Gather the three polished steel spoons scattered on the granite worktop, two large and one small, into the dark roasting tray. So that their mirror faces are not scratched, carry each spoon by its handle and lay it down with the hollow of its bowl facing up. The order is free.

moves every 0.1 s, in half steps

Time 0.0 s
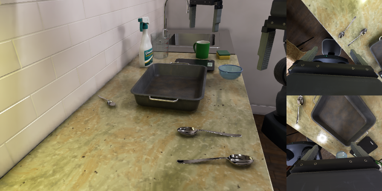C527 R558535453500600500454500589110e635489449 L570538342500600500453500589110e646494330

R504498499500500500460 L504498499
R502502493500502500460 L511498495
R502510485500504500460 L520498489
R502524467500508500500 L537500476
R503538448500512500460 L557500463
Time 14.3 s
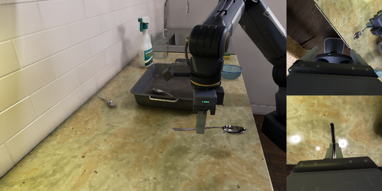C527 R538584370500600499521501598008e578508433 L583538334500600500453500589110e660490323

R492472605502520500500
R491478610502520500500
R492480605500520498500
R490482608500522500500
R490484608502522500500
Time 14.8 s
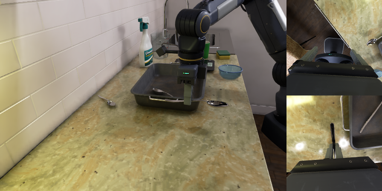C527 R535579399500600500539501592008e591501447 L583538334500600500453500589110e660490323

R491488610502522500500
R492490607500520500500
R493494609500520500500
R491496612500522500500
R490498608502522500500
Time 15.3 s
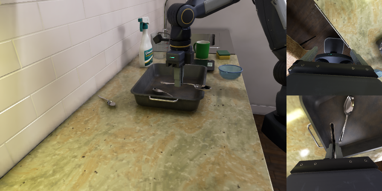C527 R532578428500600499556500583008e602497453 L583538334500600500453500589110e660490323

R491498610502520500500
R492502607500520500500e511504518
R491502610500522500500
R493502603500520500500
R493502586502516501500
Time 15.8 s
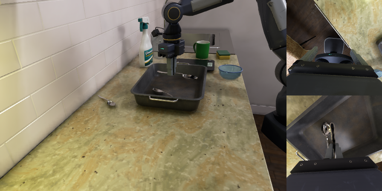C527 R529578455500600499570500572008e604498457 L583538334500600500453500589110e660490323

R496502565502512501500
R498500540500508500500
R502500516500504500500
hold
hold
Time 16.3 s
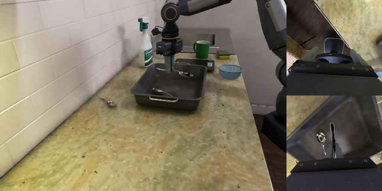C527 R528579462500600500573500568008e604499458 L583538334500600500453500589110e660490323

R502496500
R502498500
R502508500
R503522497
R501544498
R502560500
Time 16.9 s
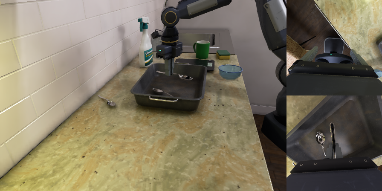C527 R528584462500600500573500568008e602500459 L583538334500600500453500589110e660490323

R502566500
R504562499
R504546499
R504528499500500500524
R502512500
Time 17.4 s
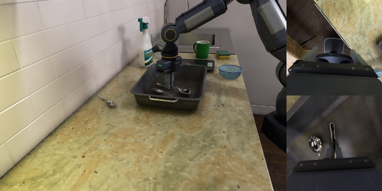C527 R528598462500600500573500568008e598503461 L583538334500600500453500589110e660490323

hold
hold
hold
hold
hold
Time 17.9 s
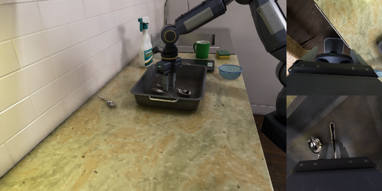C527 R528599462500600500573500568032e597503461 L583538334500600500453500589110e660490323

hold
hold
hold
R503498497
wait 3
R497488497
R488474495500500502500
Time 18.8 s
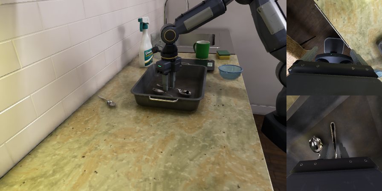C527 R527597462500600500573500568032e597503461 L583538334500600500453500589110e660490323

R473452492503502505500
R458436488506502509514
R440426482510504514500e490502492
R425428480513504517500
R414442479515506517500
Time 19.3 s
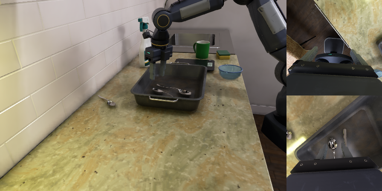C527 R513581458490599508575503566046e595503458 L583538334500600500453500589110e660490323

R400456474515506519500
R394476472515506519500
R394490473515506519500
R396502473515506519500
R396508473515506519500
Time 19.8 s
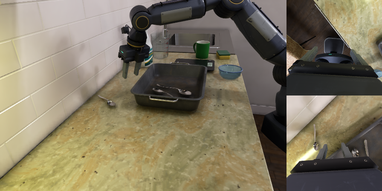C527 R485578451476595521578506562046e579512451 L583538334500600500453500589110e660490323

R398522472515506519500
R405534475515506519500
R416544478515506517500
R431548482514506515500
R454542489
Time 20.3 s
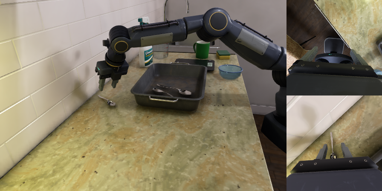C527 R463588445465587534581509558046e562529437 L583538334500600500453500588110e660490323

R476528494503500505500
R491512498
hold
hold
hold
R502512500500498500480
